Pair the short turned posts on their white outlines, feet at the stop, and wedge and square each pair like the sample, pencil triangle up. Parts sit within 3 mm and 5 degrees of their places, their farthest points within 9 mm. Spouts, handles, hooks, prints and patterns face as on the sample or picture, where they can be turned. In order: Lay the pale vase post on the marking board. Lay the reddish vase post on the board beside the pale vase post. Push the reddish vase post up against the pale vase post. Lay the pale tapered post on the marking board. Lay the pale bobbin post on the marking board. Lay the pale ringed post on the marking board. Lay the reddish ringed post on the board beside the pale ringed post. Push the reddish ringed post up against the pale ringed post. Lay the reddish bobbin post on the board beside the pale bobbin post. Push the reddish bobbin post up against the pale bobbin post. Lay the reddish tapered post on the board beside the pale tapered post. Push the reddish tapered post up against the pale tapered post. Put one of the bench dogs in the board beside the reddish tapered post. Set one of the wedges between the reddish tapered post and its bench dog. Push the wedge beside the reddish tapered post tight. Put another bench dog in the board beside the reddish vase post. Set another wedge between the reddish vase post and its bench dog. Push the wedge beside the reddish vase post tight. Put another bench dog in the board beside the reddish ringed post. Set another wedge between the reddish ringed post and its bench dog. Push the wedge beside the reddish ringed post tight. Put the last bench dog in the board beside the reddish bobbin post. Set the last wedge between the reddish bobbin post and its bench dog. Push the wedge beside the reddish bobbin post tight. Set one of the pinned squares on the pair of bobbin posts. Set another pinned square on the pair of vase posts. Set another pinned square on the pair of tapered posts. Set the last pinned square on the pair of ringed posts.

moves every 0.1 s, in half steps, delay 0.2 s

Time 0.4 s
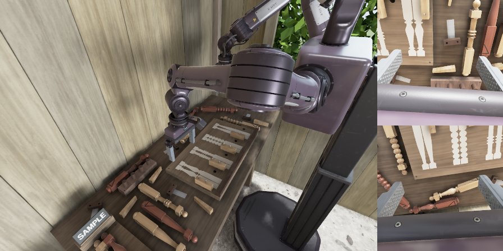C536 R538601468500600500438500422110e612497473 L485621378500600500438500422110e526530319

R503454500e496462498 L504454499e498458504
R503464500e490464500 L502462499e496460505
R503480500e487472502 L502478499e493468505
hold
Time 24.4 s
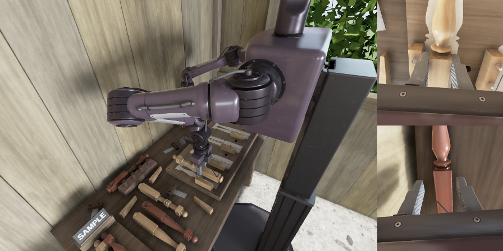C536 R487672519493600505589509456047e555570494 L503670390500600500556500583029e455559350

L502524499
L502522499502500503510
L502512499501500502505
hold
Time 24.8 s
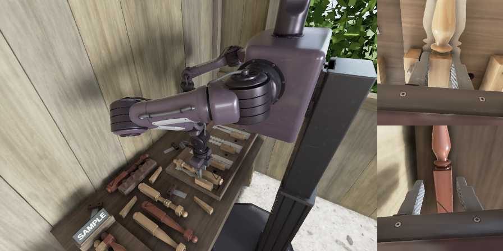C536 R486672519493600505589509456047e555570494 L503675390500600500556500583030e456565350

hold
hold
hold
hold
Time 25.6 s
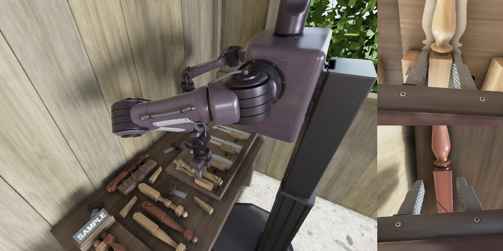C536 R487673519493600505589509456047e555571494 L503675390500600500556500583034e456564349

R503536498501502502500 L500414497
R503532498 L488402486
R503524498501500502460 L473404472500500500512
R504512495500500500460 L454426452e499438408
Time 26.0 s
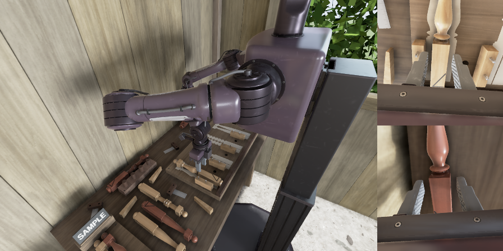C536 R487681519493600505589509455047e553575491 L502657389500600500556500583034e454554344

R502502496500500500460 L434454434
L425482425
R502496496502500499462 L424506424
R503496498 L434530434e536524399
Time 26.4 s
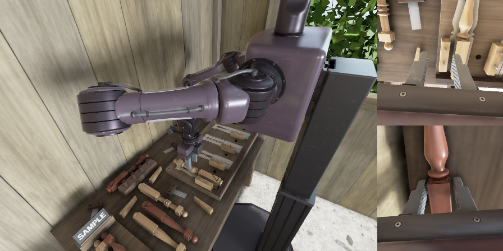C536 R487683519492600505589509455031e552576489 L488646377500600500556500583043e456544318

L448548451e530536432
L472548471498500501500e515534470
L490536490e501522494
L499518498
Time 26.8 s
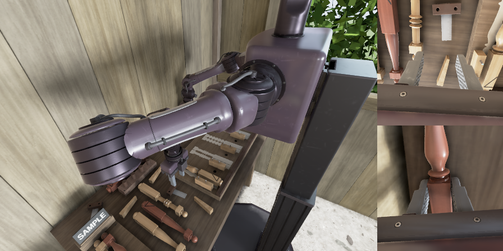C536 R487683518493600506589509455031e552576489 L477655365501600500556500583046e463550301

hold
hold
hold
hold
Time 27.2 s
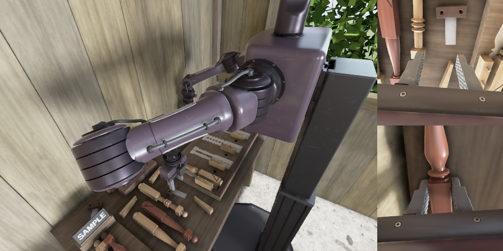C536 R487683519493600506589509455031e552576489 L476657365500600500556500583046e463552302

hold
R503480498 L493498490
R504458495 L479496478
R506428484500494500500e527456532 L461494459
R510408466500488500500 L445496443
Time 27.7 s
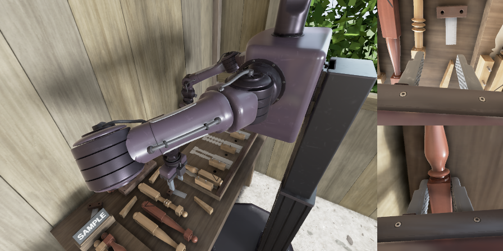C536 R487680519493600506589509455031e554574492 L475657364500600500556500583046e465551299

R517412437499480498500 L433498432
R520430410499470496500 L428502429
R523460393501464494500 L426514430
R524484385501460494500 L429528435
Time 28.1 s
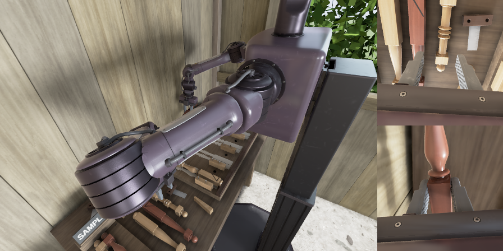C536 R489663508493600505594509466031e563564500 L462657351500600500556500583046e475551286

R524496381499458496500 L447548449
R525498379499458496500 L466560465
R526500381499460496500 L485552482
R527500383499460496500e467504484 L497534495
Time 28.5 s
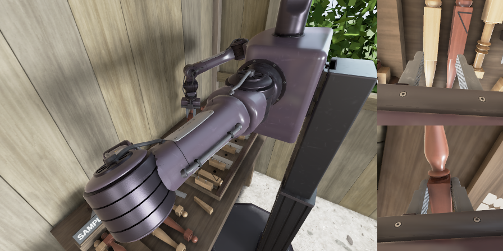C536 R493659483495600504600505497031e563564500 L448665338501600500556500583046e476552286

R527500383499460498500e462502480 L503514500
R526498381499460498500e446490472 L503502500
R525498379499458496500e440492467
R525498382499458496500e433490457
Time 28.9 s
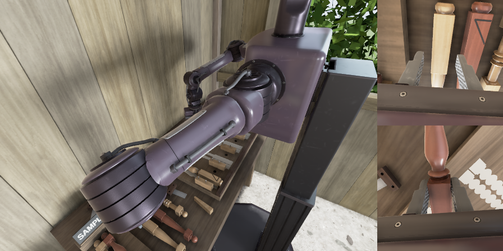C536 R499659456496600503596503527031e554564496 L446672337500600500556500583046e474553288

R526500381499460498500e430486449
R525498382499460498500
R527500383498460497500e430494429
R526504384498460497500e431492419
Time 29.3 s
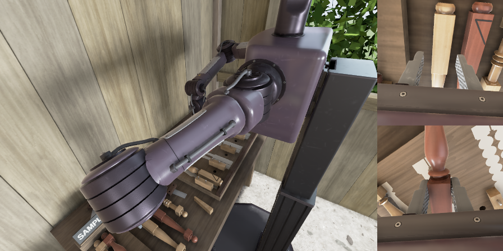C536 R504659429498600502583501556031e539563484 L446672337500600500556500583046e474553288

R524514392499462498500e444506420
R521526405499466498500
R515532438499478498500
R509532471498490501500
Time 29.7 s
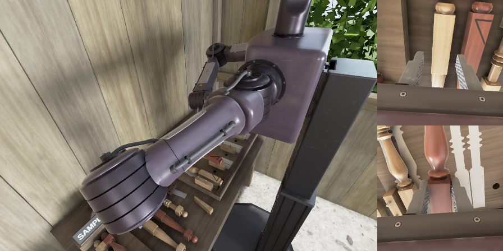C536 R509662404500600501562500578031e527564467 L446672337500600500556500583046e474553288

R504518492 L504498502
hold
hold
R503498500
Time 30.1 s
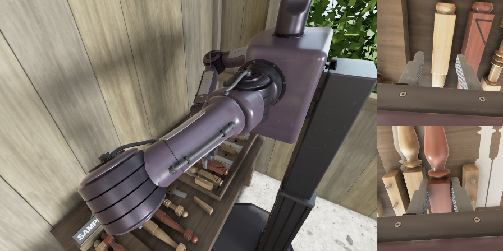C536 R510667398500600500556500583031e526567463 L446672337500600500556500583046e474553288

hold
hold
R502500503
hold
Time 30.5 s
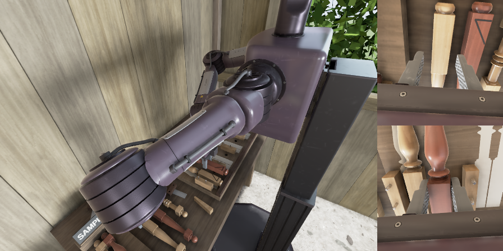C536 R510667398500600500556500583031e526567463 L446672337500600500556500583046e474553288

R502498503
hold
hold
hold
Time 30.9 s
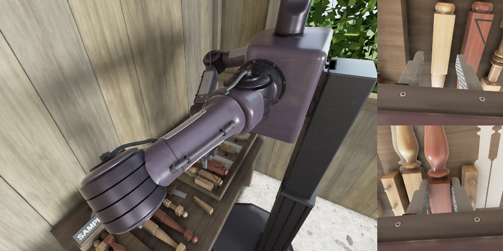C536 R510668399500600500556500583031e526567463 L446672337500600500556500583046e474553288

R500508503502500499500
R498518504
R500526503500502500500
R501528502
R503526500
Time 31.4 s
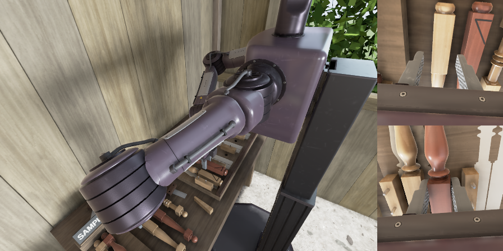C536 R509670399500600501556499583031e526569462 L446672337500600500556500583046e474553288

R503522500500500500510
R503512498500500500504
hold
hold
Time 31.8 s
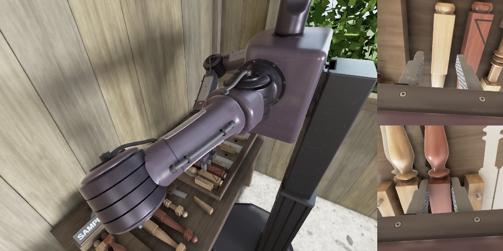C536 R509676399501600501557499582030e526572461 L446672337500600500556500583046e474553288

hold
hold
hold
R502484503
R502468503
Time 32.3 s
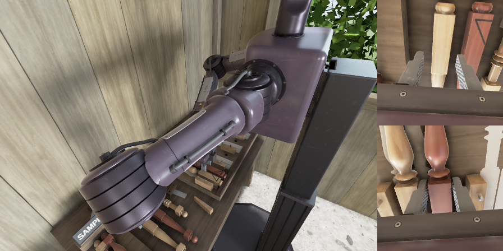C536 R509676399500600501557499582035e526572461 L446672337500600500556500583046e474553288

R505460504
R509460509500500500465
R515474518
R521492527500498500500
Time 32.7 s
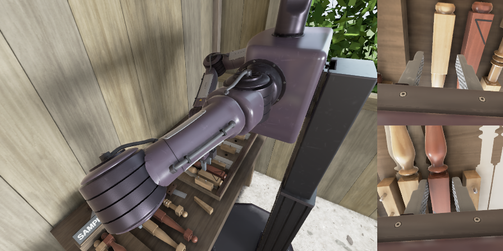C536 R510671400500600501557499582035e526569463 L446672337500600500556500583046e474553288

R519506523
R513512515
R507508507
R503502500
